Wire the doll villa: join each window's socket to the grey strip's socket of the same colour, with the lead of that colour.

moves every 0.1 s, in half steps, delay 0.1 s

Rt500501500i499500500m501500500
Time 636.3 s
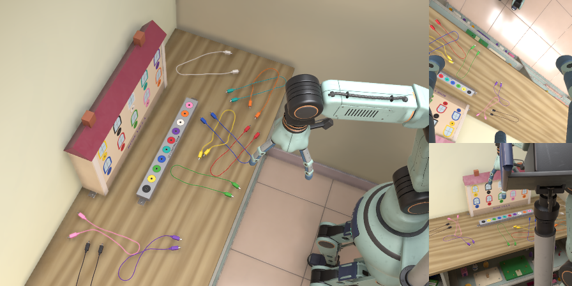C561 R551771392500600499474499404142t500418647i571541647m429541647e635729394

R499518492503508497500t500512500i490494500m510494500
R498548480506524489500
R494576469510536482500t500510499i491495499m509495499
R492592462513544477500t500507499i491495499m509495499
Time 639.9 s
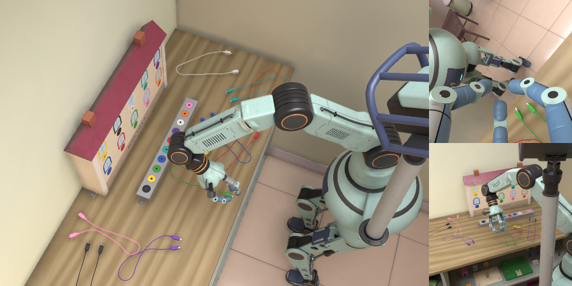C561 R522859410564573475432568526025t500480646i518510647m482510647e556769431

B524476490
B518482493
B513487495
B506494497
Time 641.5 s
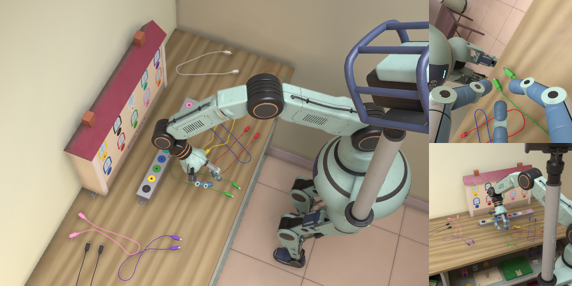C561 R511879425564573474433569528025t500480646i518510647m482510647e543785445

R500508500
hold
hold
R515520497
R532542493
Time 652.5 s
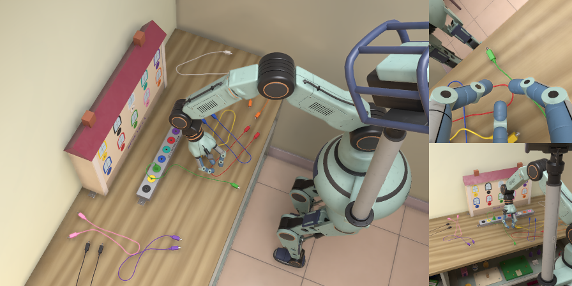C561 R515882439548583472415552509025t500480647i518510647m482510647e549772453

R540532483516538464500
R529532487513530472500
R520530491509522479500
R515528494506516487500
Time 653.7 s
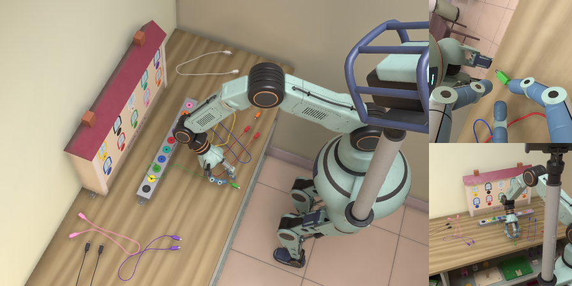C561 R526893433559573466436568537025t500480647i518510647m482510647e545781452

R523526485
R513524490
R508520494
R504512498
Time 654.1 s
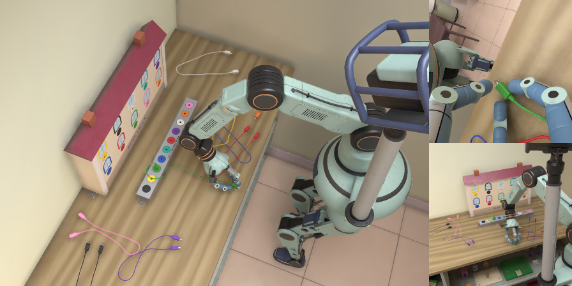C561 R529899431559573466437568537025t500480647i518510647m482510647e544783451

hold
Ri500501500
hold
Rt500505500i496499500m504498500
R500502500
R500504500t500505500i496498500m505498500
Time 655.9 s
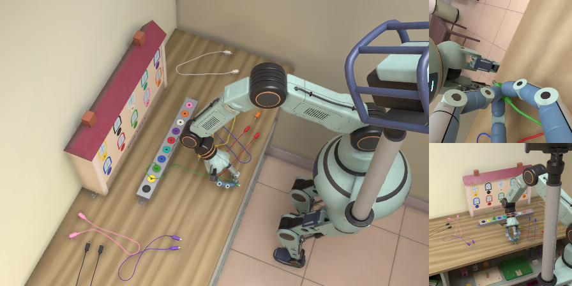C561 R530894431559573466436568537003t500494643i511503645m489503645e545779451

R499498502498502499500t500513492i474490482m526490482
R495484503497516495500t500518487i469487475m531487474
R490466510493530489500t500519487i468487474m532486473
R478456518489544486500
R466452526487554481500
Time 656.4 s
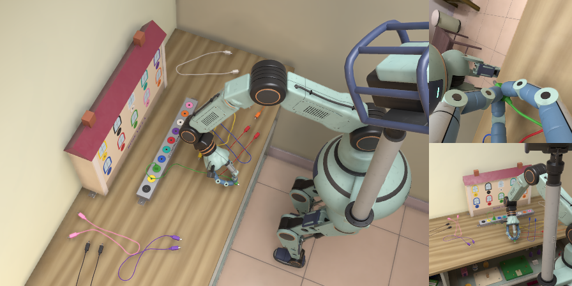C561 R529890432557570458444571542002t500495642i511503644m490503644e546779455

R457456534486558479500t500517488i468487474
R450462536486560479500
R446468538485560480500m533487474
R447472539485560480500
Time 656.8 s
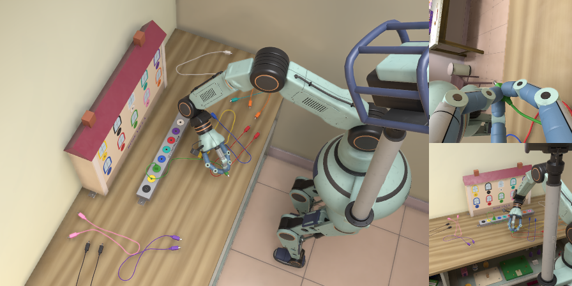C561 R517879438540555427480583552002t500495642i511503644m490503644e548781470

R444474540485562480500
R443478541485562480500
R441482540484562479500i467487473m533488473
R443484538484562479500
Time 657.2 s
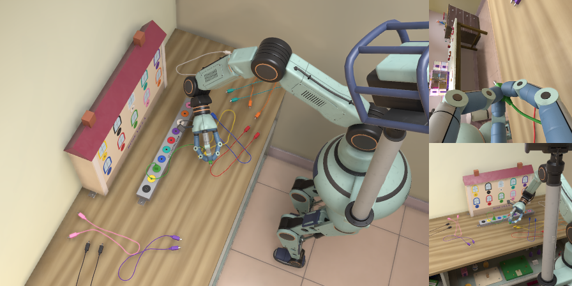C561 R504873447510542410515589544002t500495642i511503644m490503645e551783480

R443486538486562479500
R441488537488560480500i467488473
R440490539486562479500i466488473
R441492537485562480500t500516489
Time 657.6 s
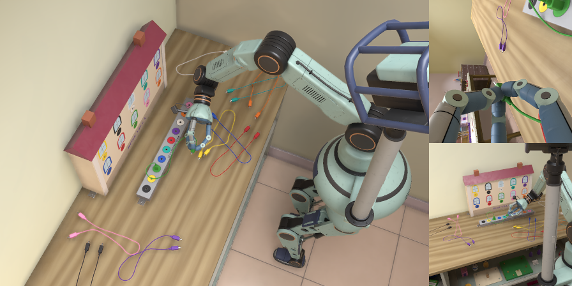C561 R490870455474534410545587520002t500496642i511504644m490503645e554782485

R440496536485562480500
R438498535488562480500m534488472
R438502535488562480500i466488472
R438504532486562479500
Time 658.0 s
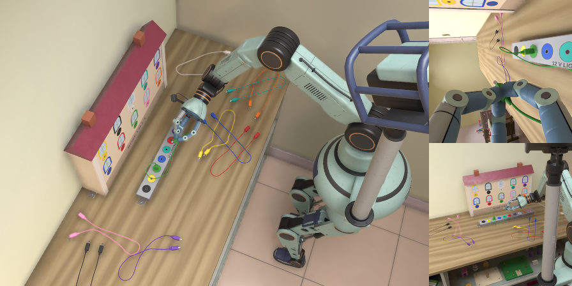C561 R476869464440531426559579486002t500496642i511504644m490503645e556778484

R438510532486562479500t500515489
R439514530488560480500
R443520526488558480500t500515490
R448524522490554481500
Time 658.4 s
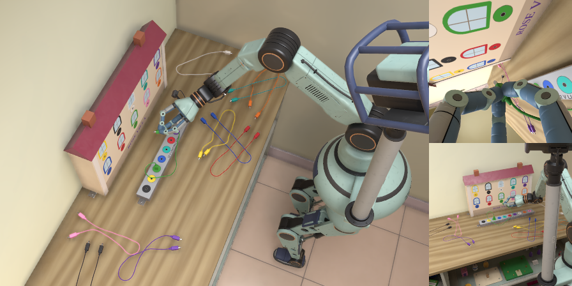C561 R462871472418536454556567451002t500496642i511504644m490503645e554776479

R456526516493546484500
R466528511493538486500i465488471m535488471
R475528505495528491500
R483524505498518493500t500514490
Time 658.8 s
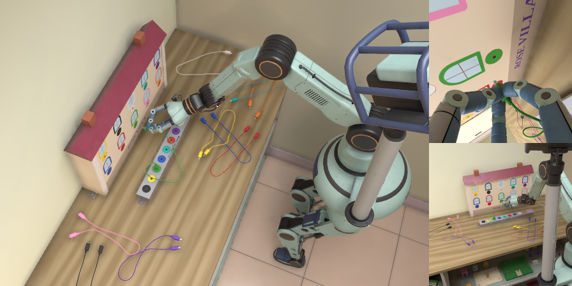C561 R453877477412543479544556430002t500496642i511504644m490503645e551778473

R490514502
R496504499501502498500
Rt500514491
hold
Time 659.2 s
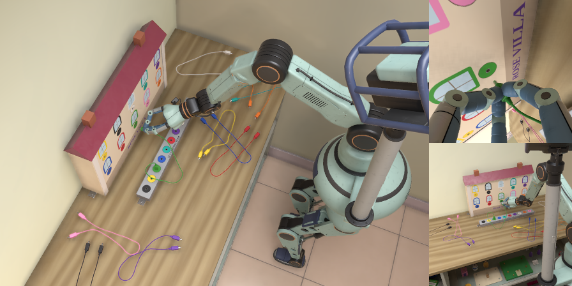C561 R451880477412545483542555427002t500496642i511504644m490503645e550779472

hold
Ri465488470
R498500506500502503500m535488470
R495502516502504507500t500513491
R492502519502504507500m536488470
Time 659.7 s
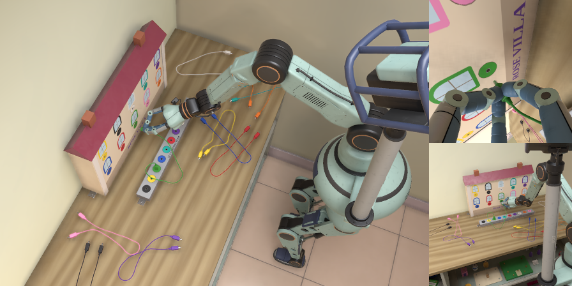C561 R451880478411544484540556427002t500495642i511504644m490503645e550780473

R491502514i465488471
R493500505502502501500
R493500502
R493500502t500513492
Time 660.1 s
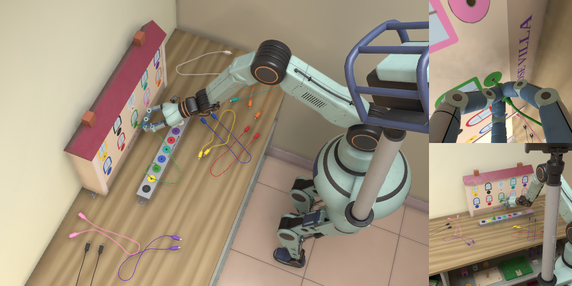C561 R449880481410542486538557427002t500495642i511504644m490503645e550781473

R495500503
R495500503m536489470
R493500502
R490500502t500512492i465489471m535489471
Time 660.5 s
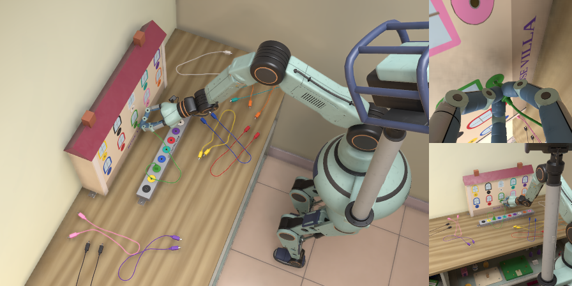C561 R448880481410542487537558427002t500496643i511504644m490503645e549782473

R489500504i465489472m535489472
R489500504
R492500504
Rt500511493
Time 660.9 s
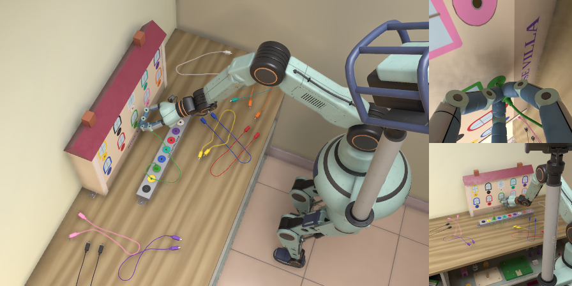C561 R447880481410542487538557427002t500496642i511504644m490504645e549783473

Rm535490472
hold
R492500504
R488500505i465489471
R482502506t500510493
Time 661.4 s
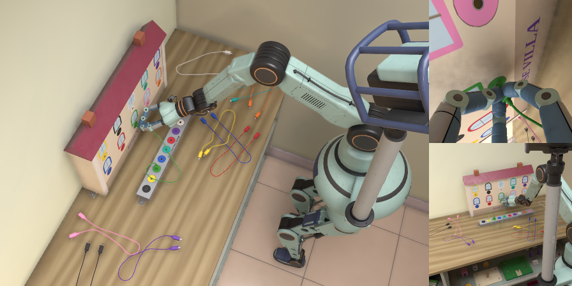C561 R446880482410542486538557427002t500496642i511505644m490504645e549783474

R478502508t500510494
R479502506
R481502508t500516488i470483475m531483474
R482502506
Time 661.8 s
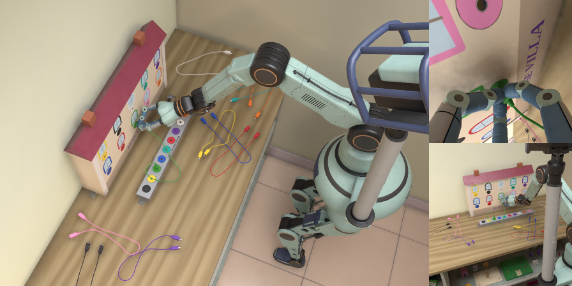C561 R445880482410542486538557427002t500498641i511506644m489505645e548784474

hold
hold
R492500504t500508495i483490490m518490489
R499500502t500500501i499500500m501500500
R500500500t500497500i501501500m499501500
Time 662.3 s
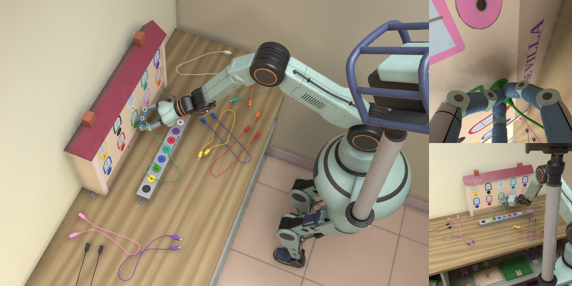C561 R445880482410542486538557427002t500498641i511506645m489505645e549783474

R500500500t500496500i503502500m497502500
Rt500489501i505503500m496503500
R501500498t500488504i507504501m495504501
R506498499t500489504i505503501
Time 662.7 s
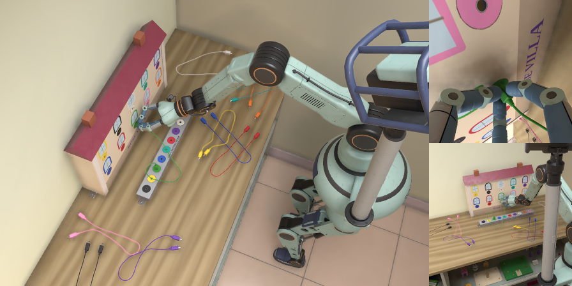C561 R446880482410542487537558427013t500490642i515509645m485508645e549783474

R513496500t500493503i501501501m498502501
R527492499t500494502
R541488497501498498500i499499501
R545484498507486498500
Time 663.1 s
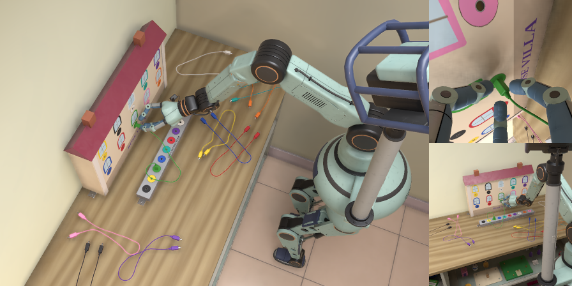C561 R450879482410542487537558427025t500480646i518511646m482510647e550781474

R541486500517474495500
R533492504525462492500
R527492504530452491500
R525492507532446493500
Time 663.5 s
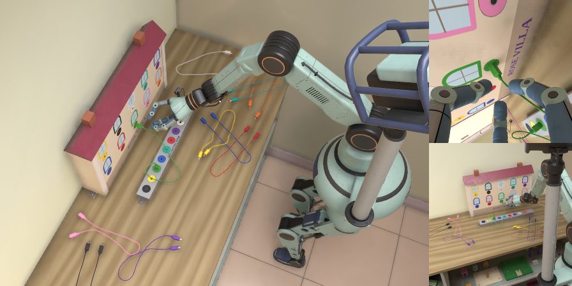C561 R459876481418549472557566451025t500479646i518510647m482510647e555774478

R525490505535442492500
R526492506535440492500
R525492507533438494500
R525494507532438495500
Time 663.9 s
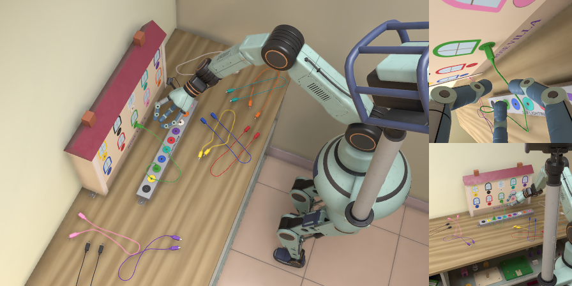C561 R465874482437562454571570498025t500479646i518510647m482510647e558774482

R526494506532438495500
R526494509529438496500
R526494509529436496500
R525496507528436497500
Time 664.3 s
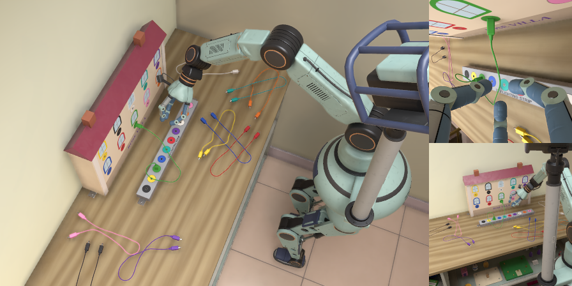C561 R471873484462576447562563546025t500479646i518510647m482510647e557776483

R523496506527436496500
R523496506524434496500
R523496506523434498500
R524496509521434496500
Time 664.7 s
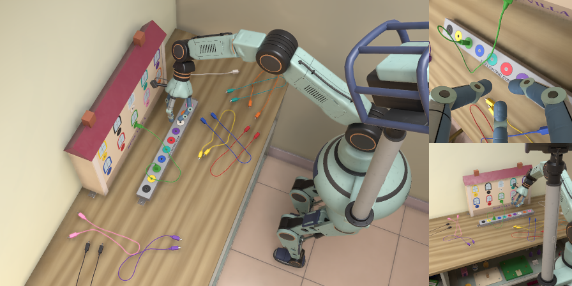C561 R477873485489586450532550580025t500479646i518510647m482510647e553780481

R525496507519434495500
R523496506518434497500
R525498507518434497500
R525498507517432495500
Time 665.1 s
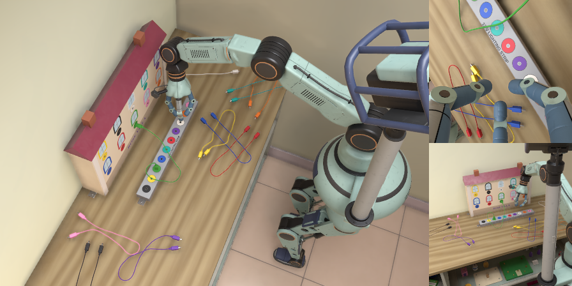C561 R484872488513592464488537592025t500479646i518510647m482510647e550784478

R524498509515432494500
R522500508514432493500
R524500509514434493500
R525500507511434493500
